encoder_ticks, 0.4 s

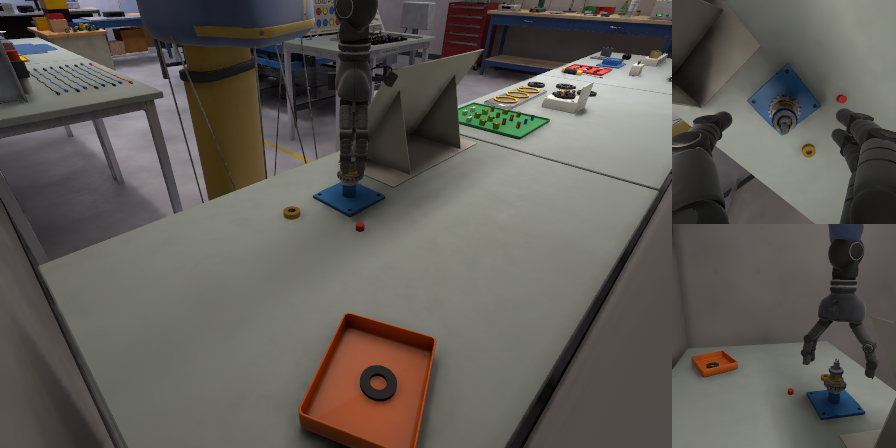R joints 102 -20 121 128 62 -8 -126, 521 -435 124, 0 0 -100, 38 -92 0, 138, tips 0 -81 177, 15 79 178, -15 79 179. Torso joints 846. Base. Camera 772 -1141 425, -31 77 -55, 93 38 0
3203,1816,3429,3508,2749,1958,619,138,0,-81,177,15,79,178,-15,79,179,846,0,0,2048

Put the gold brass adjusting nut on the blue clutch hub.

3257,1848,3380,3548,2770,2019,540,112,0,-70,177,15,62,178,-15,63,179,846,0,0,2048
